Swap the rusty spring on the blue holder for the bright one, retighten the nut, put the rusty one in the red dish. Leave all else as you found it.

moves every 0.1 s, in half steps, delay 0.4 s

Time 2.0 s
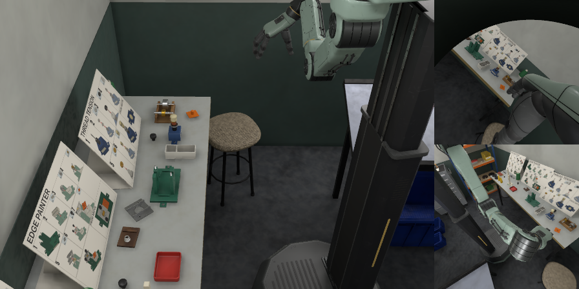C541 R554749679500600500402500483115t519487648i527625649m505626650r484626645e586720608

hold
B501500497
B504500489
B509500478
R500500500 B513500467
B517499458
R500500500 B520499450
B522499446
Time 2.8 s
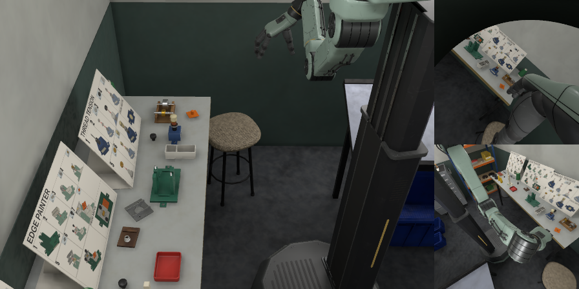C541 R556749680500600500401500485115t519487648i527625649m505626650r484626645e586720609

B523499442
B524499439
B524499439
R500500500 B523499442
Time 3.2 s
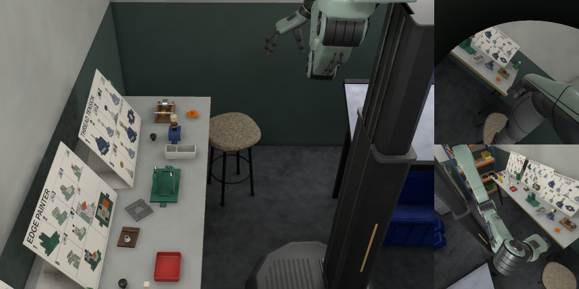C541 R567749685500600500400500499115t519487648i527625649m505626650r484626645e587720610

B522499446
B519499452
B516499460
B512499469
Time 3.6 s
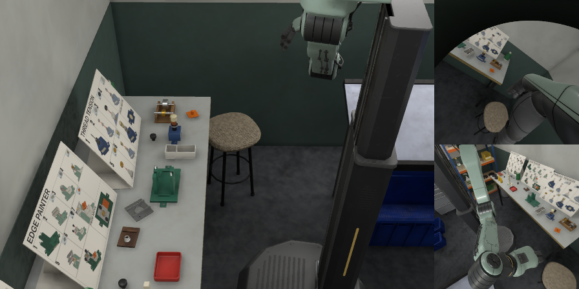C541 R584749689500600500401500517115t519487648i527625649m505626650r484626645e590720612

B508500480
R500500500 B504500491
R498500499
hold
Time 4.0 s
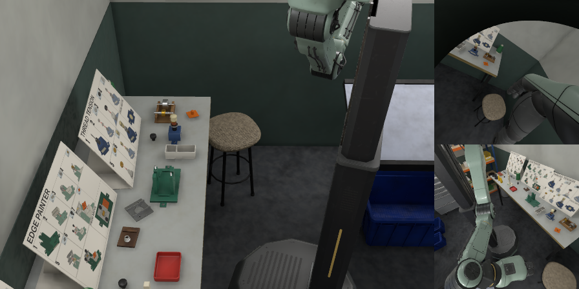C541 R597749690500600500405500531115t519487648i527625649m505626650r484626645e592720613

hold
hold
E504500
E522500
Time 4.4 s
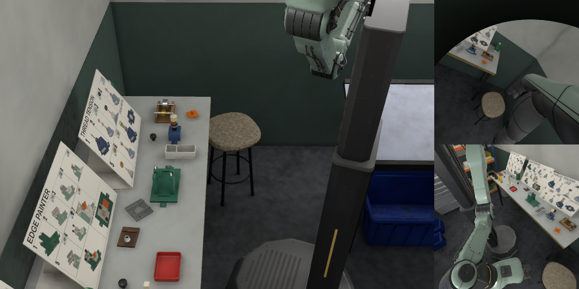C541 R599749690500600500406500533115t519487648i527625649m505626650r484626645e592720613

E553499
E586499
E612499
E623499
E618499
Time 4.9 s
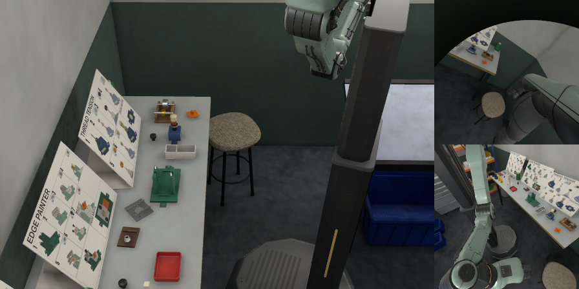C541 R599749690500600500406500533115t519487648i527625649m505626650r484626645e592720613

E598499
E564499
hold
hold
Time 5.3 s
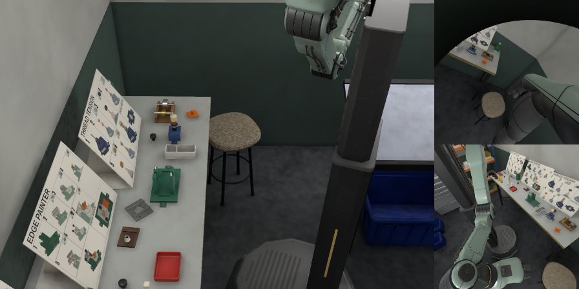C541 R599749690500600500406500533115t519487648i527625649m505626650r484626645e592720613

hold
hold
hold
hold
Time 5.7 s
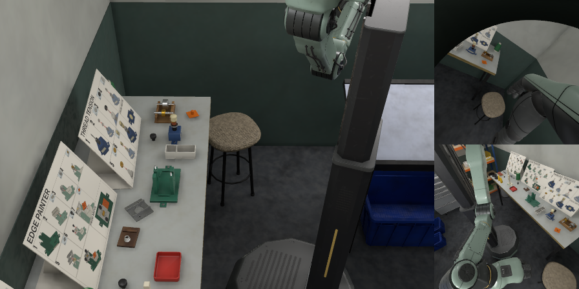C541 R599749690500600500406500533115t519487648i527625649m505626650r484626645e592720613

hold
Ri499500500m500497500
Ri497500500m500477497r500485501
Ri494500500m501444479r500454492
Ri494500499m502434451r502428461
Rm502454446r503440441
Rm502482462r503470448
Ri499504499
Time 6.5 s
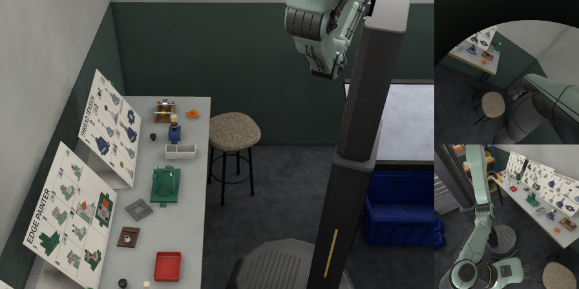C541 R599749690500600500406500533112t519487648i525625649m505611649r484617646e592720613

Rm500499495r500499492
Rt500501500i499500500r500501495
R479504493t500504501i500494501m500500499r500501496
R449508485500502500500t500507501i500490501
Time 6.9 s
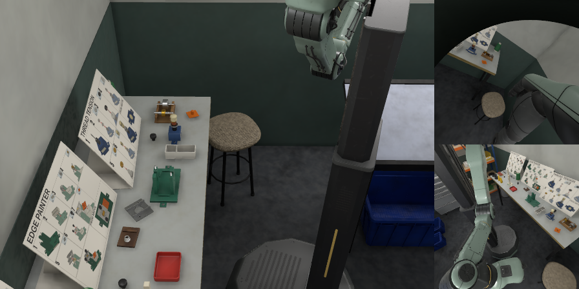C541 R599749690500600500406500533081t520487647i520620650m508553592r487548587e592720613

R422510479500504500500t500509501i500489500
R405514472500506500500t500511500i500490500
R398516468500506500500t500511500i500490500
R397516471t500511500i500490497
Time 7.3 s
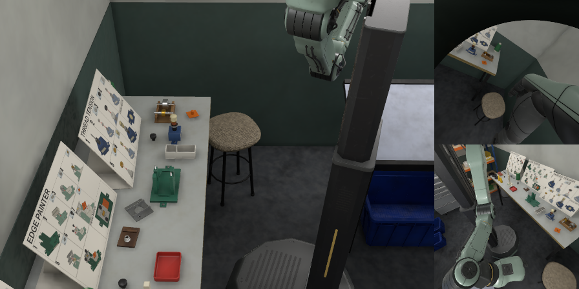C541 R596750689500600500406500534077t520489648i520619650m508552589r487548580e591721612

R397516471500504502500t500510499i500489491
R399516470500506502500t500510495i501490486
R399516470500506502500t501511487i502491484
R398516468498504502500t502511482i502491489
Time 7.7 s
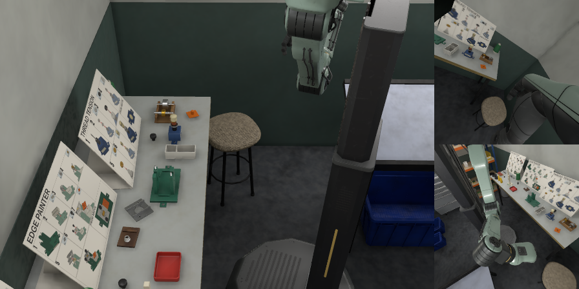C541 R574752683501600500407501538057t520503649i520605650m508552589r487548580e580730604

R398516466498504502500t502508485i502491495
R398516466500504502500t501508492i501496499
R400516464500504500500t500504497i500496500
R401514462500506500500i500498500
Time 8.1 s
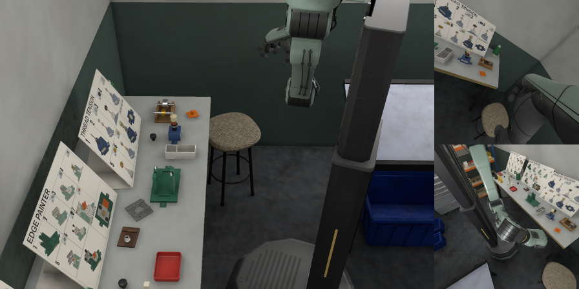C541 R552756677501600500409500541035t521517640i521591633m508552589r487548580e569737594

R401514460500506502500
R401514458500504502500t500502500
R401514458502504502500t500501500i500499500
R403512458502506502500t501505499i501495498m500500498r500500498
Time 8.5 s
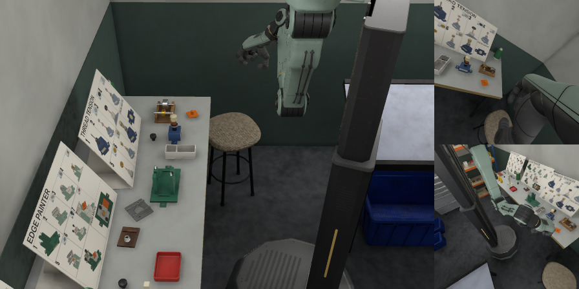C541 R529760669501600499410501545023t522526629i523584631m508552589r487548580e560741585

R403512456500506502500t500501500i500500499m500500501r500500499
R402512454500504502500t500502500i500499500m500500501
R404514451500504502500i500503501r500500501
R406514451500506502500i500501501
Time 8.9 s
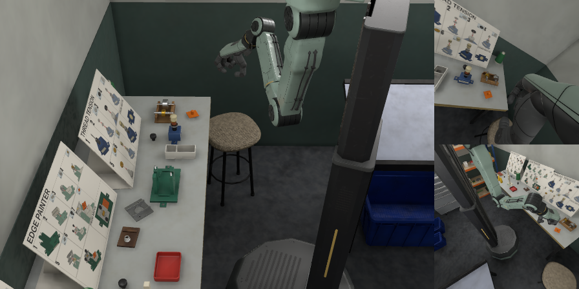C541 R507763659501600500412501548021t522527629i523582631m508552589r487548580e555744576

R406512453500506502500
R404512451500504502500
R406512451500504502500
R406512453500504502500
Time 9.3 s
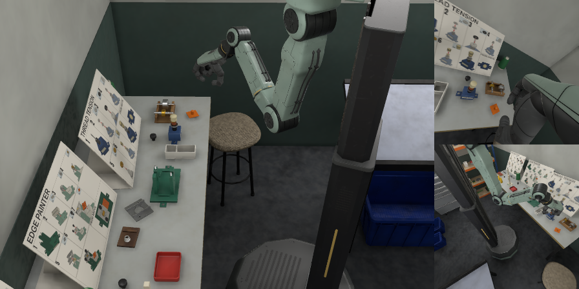C541 R485766649501600500415501552018t522530628i523582630m508552590r487548579e551745570

R420510461500504502500
R439508469
R465504483500502502500
R489500494
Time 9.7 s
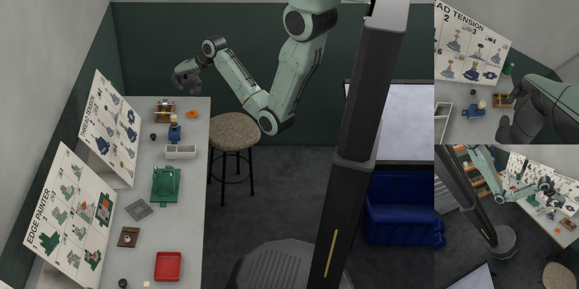C541 R464768638501600500417501555018t522530628i523582631m508552590r487548580e546745568

R500500500
hold
hold
hold
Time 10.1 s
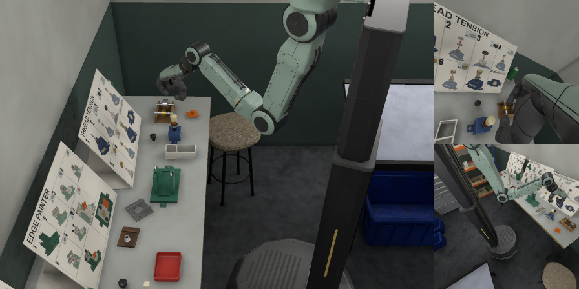C541 R452770632501600500418501557018t522530628i523582631m508552590r487548580e541744568

hold
R500502500
R500514500e500514500
R500530500e500532500
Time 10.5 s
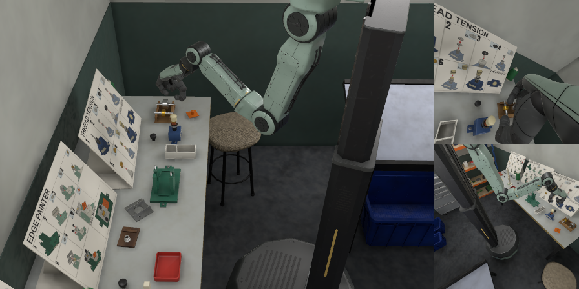C541 R452770632500600500418500557018t522530628i523582631m508552590r487548580e541744567

R500542500e502542500
R500546500e502542500
R500542500e502542500
R500530500e498538502
R500514500
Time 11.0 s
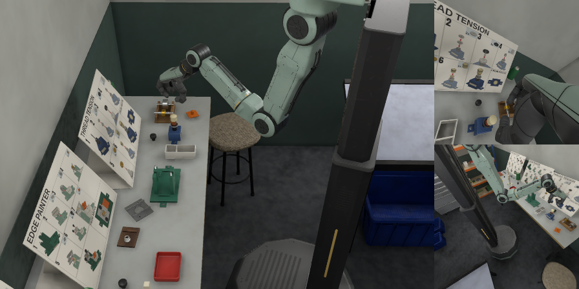C541 R452774632500600500418500557018t522530628i523582631m508552590r487548580e541747567

hold
hold
hold
hold
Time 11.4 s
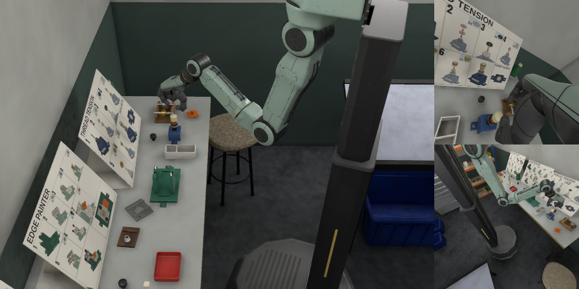C541 R452783632500600500418500557018t522530628i523582631m508552590r487548580e541756567

R500500502498530502500
R502500502498558502500
R500500500500566500500
R500500502502568500500
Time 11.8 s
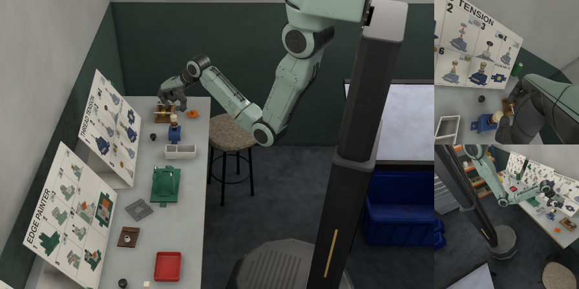C541 R452783632500600500418500557018t522530628i523582631m508552590r487548580e541757567

R501500504502568500500
R500502502500568498500
R500502502500568498500
R500502502500568498500
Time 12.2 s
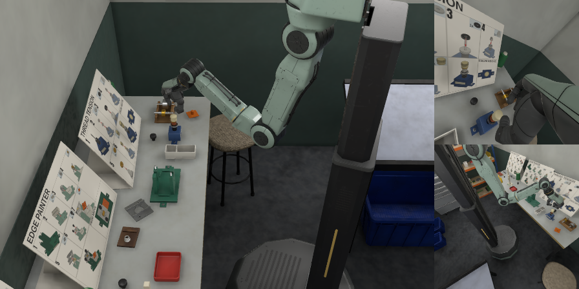C541 R453783632499600499448500585018t522530628i523582631m508552590r487548580e540757565

R498502500500568498500
R498502500502570498500
R500502500502568498500
R500502500500562500500
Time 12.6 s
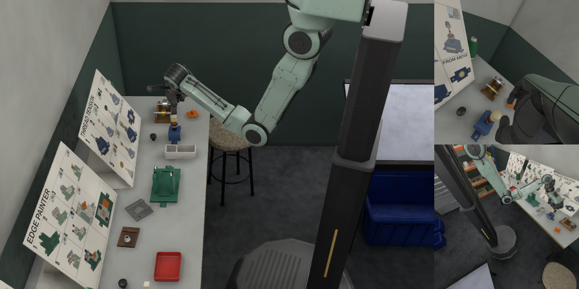C541 R453784633499600500497500600018t522530628i523582631m508552590r487548580e533755566

R500500500500540500500
hold
hold
hold
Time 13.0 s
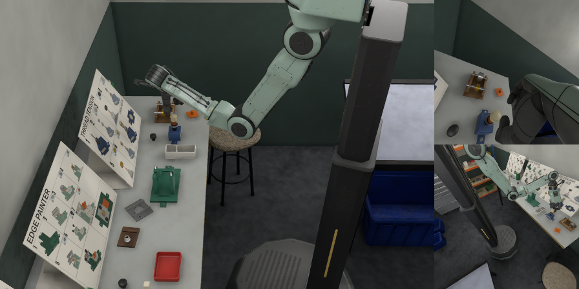C541 R453784633499600501547500588018t522530628i523582631m508552590r487548580e520750569

hold
hold
hold
R498520502498500498500
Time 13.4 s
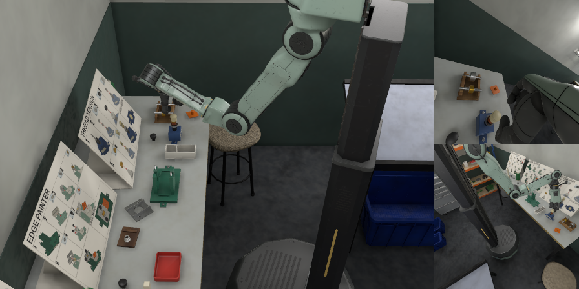C541 R453784633499600501558499582018t522530628i523582631m508552590r487548580e516747571

R498540502
R498548500
R500550500
R500542500
R500530500498500500500t500501500i500498500
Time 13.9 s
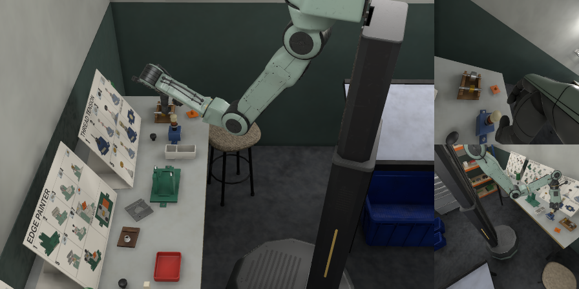C541 R453786633500600500557500582018t522530628i523582631m508552590r487548580e515747571

R500516500t500505500i500495500
R500504502500498500500
Ri501495500
Rt500499500i501495500
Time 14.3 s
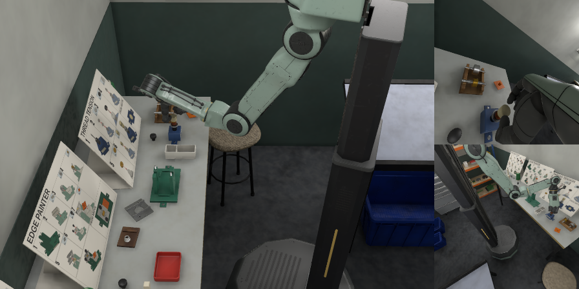C541 R452797633501600500557500582018t522530628i523582631m508552590r487548580e516748571

R500500500500502500500t500497500i500499500
Rt501506497i501493496m500500498r500500499
Rt502516494i503485492m500499496r500500496
R500500498t502522490i504479488
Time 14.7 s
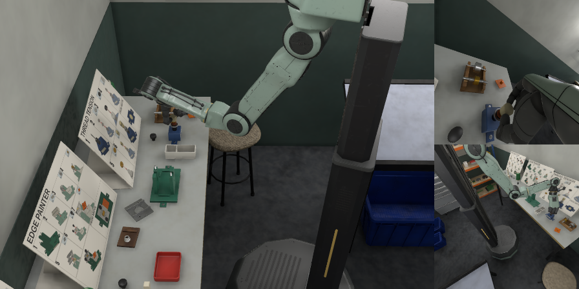C541 R452799633501600499557500582012t522534629i523578631m508552590r487548580e516748571

R500498498500496502500t502520491i504481489m500500496r500500496
R500498500500482502500t502521491i502479489m500500496r500500497
R500498502500468500500t502521491m500500496r500500497
R500498502500460500500i497480489m500500496r500501497
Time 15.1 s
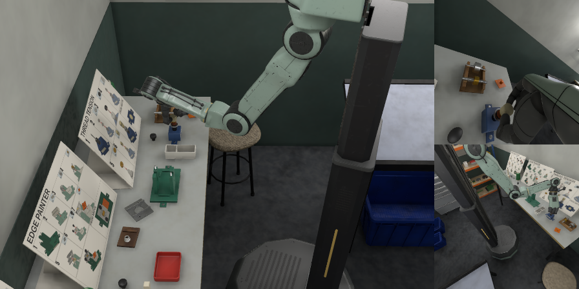C541 R453799633501600499557500582010t523535628i524575630m508552588r487548578e516748571

R504500499500458500500m500500496r500501497
R506500499500460500500
R504500499500460500500m500500497r500501497
R502500502500458500500
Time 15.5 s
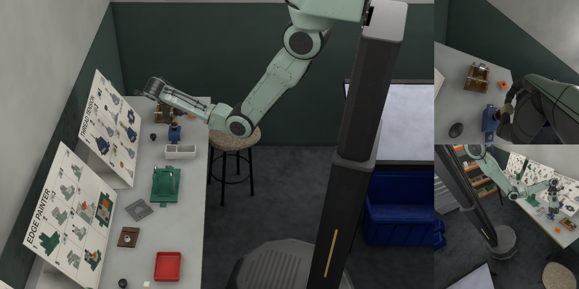C541 R452799634500600499546500589008t523536628i526574630m508552583r487548574e520750570

R500500502500458502500m500501498r500501498
R500500500500458502500t498521489r500501498
R500500502500462502500
R500500502500476502500m500502499r500501499
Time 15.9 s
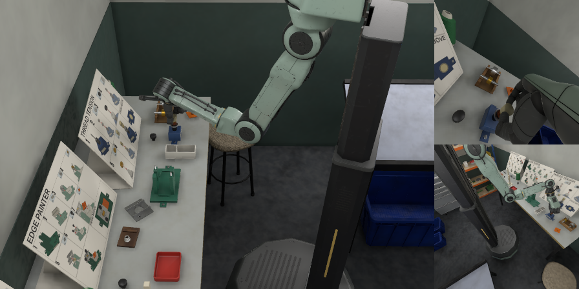C541 R452799634501600499517500599008t526536628i524574630m508552579r487550570e528753567

hold
hold
R500500502500472500500t497519490i504480489
R500500502500446500500t496515493i503484492m500500499
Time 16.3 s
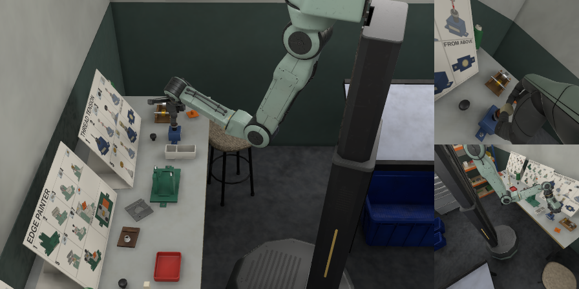C541 R452799634501600500486501599008t527536628i524574630m508553577r487551568e535756565

R500500502500438500500t497511495i502487494
R501500504500438500500t499509496i501489495
R501500504500440500500t499508497i502491496
R501500504498442500500t499507497i502492497
